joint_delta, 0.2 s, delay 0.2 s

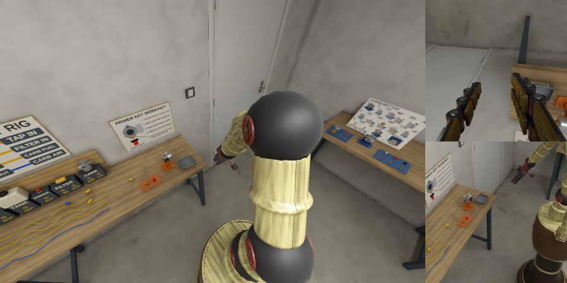R joints 28 -6 29 126 5 0 -36, 468 -233 1119, 45 -24 -86, 1 96 -26, 48. Torso joints 347. Base. Camera 40 141 1841, 57 -41 -71, -59 -81 0

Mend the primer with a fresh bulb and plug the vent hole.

R472474567488407419618494 B500500500
